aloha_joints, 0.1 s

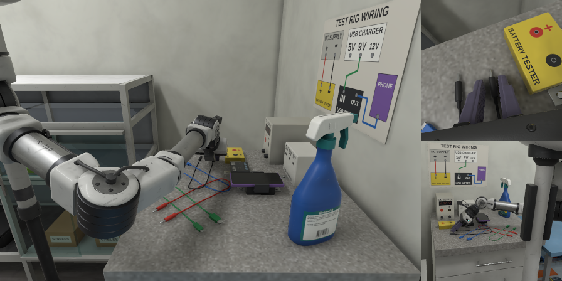R joints 30 70 -89 105 -100 52 -14, 695 355 16, 6 70 -71, 100 -9 0, 20. Torso joints 663. Base. Camera 737 -464 373, -6 94 -34, 100 6 0
[0.518, 1.218, -1.555, 1.832, -1.740, 0.913, -0.240, 0.18, 0.663, 0.000, 0.000, 0.000]

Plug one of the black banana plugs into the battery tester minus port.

[0.515, 1.218, -1.557, 1.827, -1.741, 0.915, -0.240, 0.00, 0.663, 0.000, 0.000, -0.001]
